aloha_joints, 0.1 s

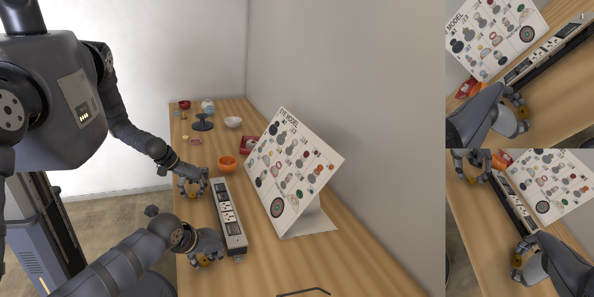R joints 7 46 -45 119 27 -53 15, 391 -145 20, 0 -1 -100, 78 63 0, 34, tips 15 23 124, 23 71 125, 6 72 125, -10 40 66, -22 38 60. L joints -6 30 -45 126 -16 -81 61, 347 133 19, 0 0 -100, -99 -13 0, 34, tips 15 -23 124, 24 -71 126, 6 -72 125, -10 -40 66, -21 -39 60. Torso joints 775. Base. Camera 416 -594 610, 5 87 -49, 100 -6 -1
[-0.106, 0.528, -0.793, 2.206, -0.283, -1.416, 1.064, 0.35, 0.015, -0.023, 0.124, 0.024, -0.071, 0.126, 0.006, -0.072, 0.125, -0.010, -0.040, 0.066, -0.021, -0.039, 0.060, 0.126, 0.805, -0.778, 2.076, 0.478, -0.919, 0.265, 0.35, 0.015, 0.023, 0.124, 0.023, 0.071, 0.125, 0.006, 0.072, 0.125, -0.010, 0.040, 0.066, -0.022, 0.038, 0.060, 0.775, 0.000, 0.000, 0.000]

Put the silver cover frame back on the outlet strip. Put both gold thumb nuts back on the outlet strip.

[-0.108, 0.525, -0.795, 2.195, -0.287, -1.405, 1.068, 0.31, 0.015, -0.027, 0.124, 0.024, -0.069, 0.125, 0.006, -0.069, 0.125, -0.010, -0.040, 0.065, -0.021, -0.039, 0.060, 0.124, 0.801, -0.780, 2.068, 0.473, -0.911, 0.263, 0.30, 0.015, 0.028, 0.123, 0.024, 0.069, 0.125, 0.006, 0.069, 0.124, -0.010, 0.040, 0.065, -0.021, 0.039, 0.059, 0.775, 0.000, 0.000, 0.000]
